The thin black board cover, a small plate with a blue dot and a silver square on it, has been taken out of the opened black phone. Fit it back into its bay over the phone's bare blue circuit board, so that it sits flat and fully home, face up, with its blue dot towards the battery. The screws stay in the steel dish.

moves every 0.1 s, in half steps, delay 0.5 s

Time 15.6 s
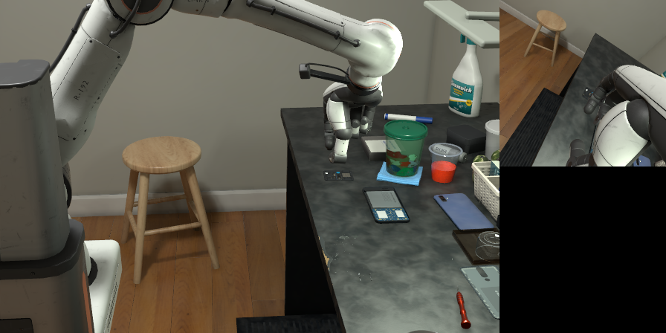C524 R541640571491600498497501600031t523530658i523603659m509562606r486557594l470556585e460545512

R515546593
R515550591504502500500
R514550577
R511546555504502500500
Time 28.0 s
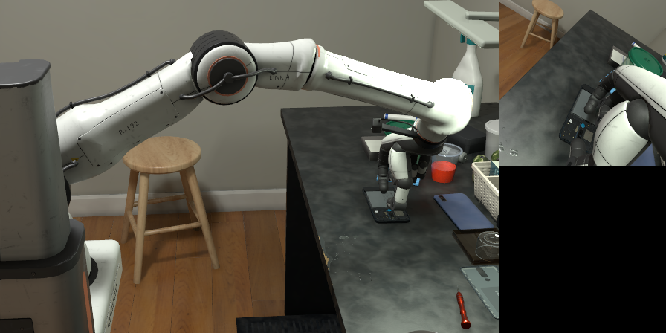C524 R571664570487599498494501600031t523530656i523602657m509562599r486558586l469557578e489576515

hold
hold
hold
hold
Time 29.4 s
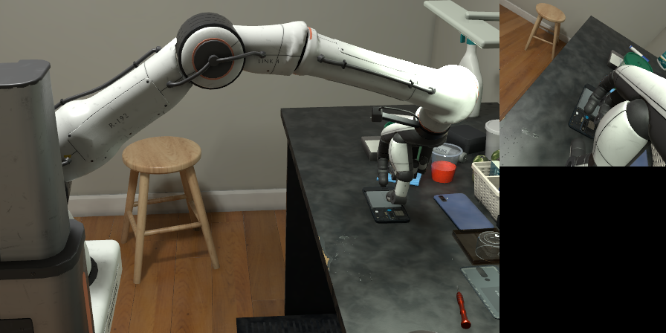C524 R568655558486599499494501600030t523531655i523602657m509562605r486557593l470556584e485569509

done
